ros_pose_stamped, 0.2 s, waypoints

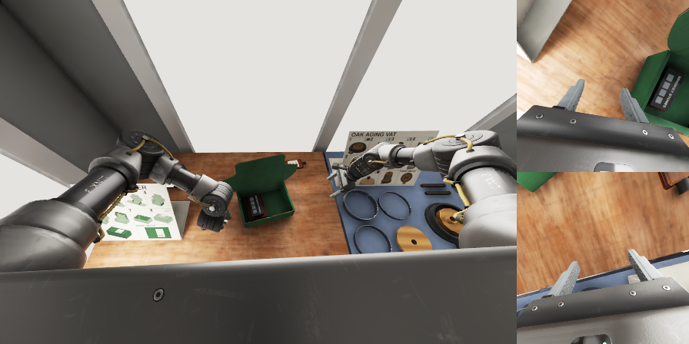R 514 -387 76, 4 33 -94, 99 -11 0, 88. L 365 157 116, 30 12 -95, 37 -93 -1, 65. Base. Camera 122 -5 850, 54 -2 -84, -5 -100 0
right_pose: {position: {x: 0.5144, y: -0.3870, z: 0.0755}, orientation: {x: -0.736, y: -0.657, z: -0.123, w: 0.111}}
right_gripper: {position: 0.0880}
left_pose: {position: {x: 0.3653, y: 0.1568, z: 0.1157}, orientation: {x: -0.969, y: -0.183, z: -0.162, w: 0.033}}
left_gripper: {position: 0.0645}
base: {forward: 0.0000, left: 0.0000, turn_left: 0.000}

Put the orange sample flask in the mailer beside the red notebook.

right_pose: {position: {x: 0.5139, y: -0.3859, z: 0.0772}, orientation: {x: -0.741, y: -0.652, z: -0.123, w: 0.107}}
left_pose: {position: {x: 0.3646, y: 0.1569, z: 0.1156}, orientation: {x: -0.969, y: -0.184, z: -0.162, w: 0.032}}
base: {forward: 0.0961, left: 0.0076, turn_left: 0.163}
